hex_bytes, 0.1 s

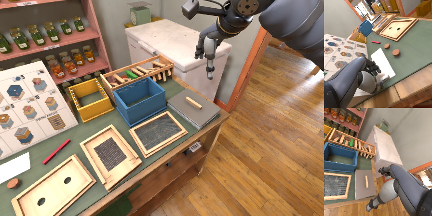R 126 238 412, 0 100 0, -11 0 99, 96, tips 15 -12 123, 21 106 124, 4 106 125, -13 107 122, -28 104 102. L -686 510 144, 8 99 6, -81 11 -58, 25, tips 15 -27 125, 21 -67 125, 4 -67 125, -12 -68 122, -28 -70 109. Base. Camera 1365, -1 72 69, 100 1 0

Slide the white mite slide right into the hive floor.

800800800800800800000800800800800800800800800800800800800800800800801805828800800800BC6800800800800800800800800800800800800800800800800800800
